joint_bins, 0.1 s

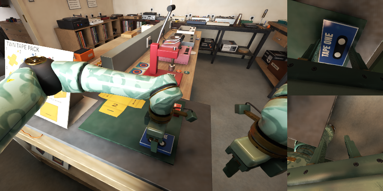R joints 119 54 -102 136 -112 101 24, 369 -196 76, -1 1 -100, 43 -90 -1, 45. L joints 106 16 -97 104 -119 100 -43, 443 15 30, 0 0 -100, -98 18 0, 68. Torso joints 239. Base. Camera 194 16 424, 76 15 -63, 19 -98 0

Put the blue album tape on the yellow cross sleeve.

128 128 128 128 128 128 128 105 132 130 129 126 132 130 123 144 128 128 128 128
